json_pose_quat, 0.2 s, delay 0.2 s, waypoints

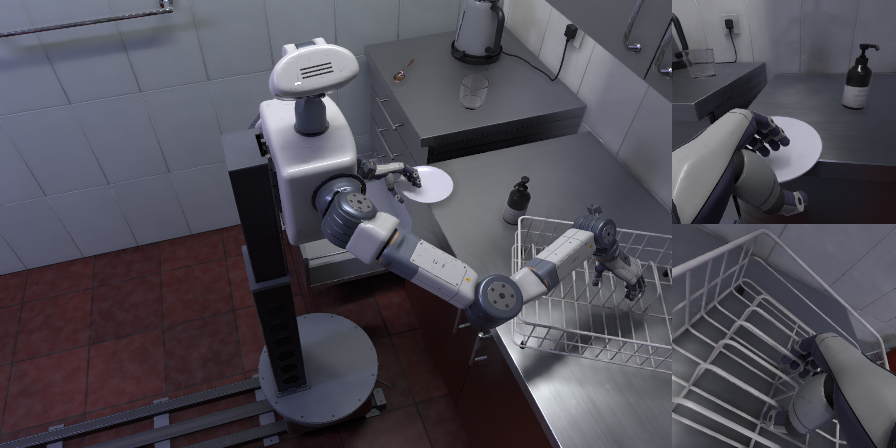R 710 -380 976, -1 0 -100, 87 -49 -1, 63, tips 15 13 125, 21 91 125, 4 91 125, -12 85 122, -28 86 109. L 376 143 924, 48 -49 -73, -87 -37 -32, 60, tips 15 -6 124, 21 -79 125, 4 -82 125, -13 -80 121, -27 -83 109. Base. Camera -142 -949 2077, 16 66 -74, 96 -28 -3
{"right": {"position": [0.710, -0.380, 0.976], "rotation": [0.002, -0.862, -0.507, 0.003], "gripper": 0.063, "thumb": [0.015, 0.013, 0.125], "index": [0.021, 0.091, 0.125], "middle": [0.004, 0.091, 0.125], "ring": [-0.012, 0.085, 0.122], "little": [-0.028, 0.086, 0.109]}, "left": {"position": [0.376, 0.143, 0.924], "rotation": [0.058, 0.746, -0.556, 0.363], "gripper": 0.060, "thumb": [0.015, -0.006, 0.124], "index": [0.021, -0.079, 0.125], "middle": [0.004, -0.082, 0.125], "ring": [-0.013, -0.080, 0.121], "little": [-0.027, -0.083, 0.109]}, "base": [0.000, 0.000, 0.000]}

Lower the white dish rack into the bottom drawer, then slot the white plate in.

{"right": {"position": [0.711, -0.380, 0.975], "rotation": [0.000, -0.862, -0.507, 0.001], "gripper": 0.049, "thumb": [0.019, 0.056, 0.111], "index": [0.020, 0.063, 0.123], "middle": [0.004, 0.076, 0.124], "ring": [-0.012, 0.084, 0.122]}, "left": {"position": [0.371, 0.149, 0.914], "rotation": [-0.070, 0.688, -0.610, 0.388], "gripper": 0.036, "thumb": [0.016, -0.029, 0.123], "index": [0.021, -0.066, 0.124], "middle": [0.004, -0.072, 0.124], "ring": [-0.013, -0.077, 0.121], "little": [-0.028, -0.078, 0.109]}, "base": [0.000, 0.000, -0.001]}
